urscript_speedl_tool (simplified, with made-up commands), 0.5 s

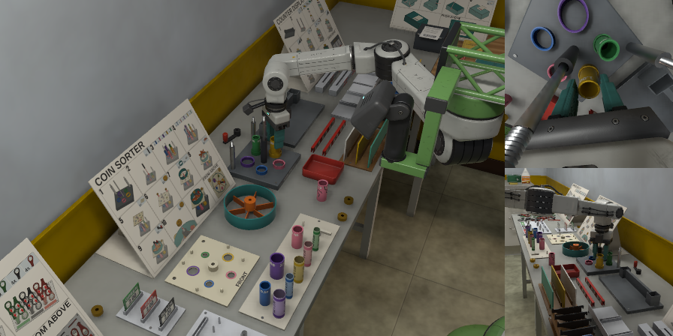R 62 1023 1433, 0 100 1, -42 -1 91, 39. Base. Camera 1098, -1 62 78, 100 1 0

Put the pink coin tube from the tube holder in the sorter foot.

speedl(in_tool([0.000, -0.001, -0.026, 0.00, 0.00, 0.00]), a=5)
rq_move(138)
set_base([0.000, 0.000, 0.000])
